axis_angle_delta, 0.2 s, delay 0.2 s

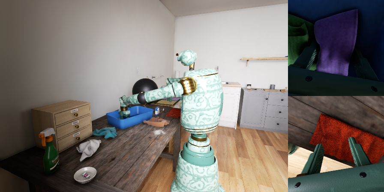R 350 -313 163, -1 -1 -100, 63 -78 0, 50. L 628 148 24, 0 -2 -100, -95 32 0, 66. Base. Camera -102 1308 539, 41 -89 -19, -91 -42 0

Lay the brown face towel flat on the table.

right position: 0.0 0.0 0.0
left position: 0.0 0.0 2.2
base: 0.0 0.0 0.0
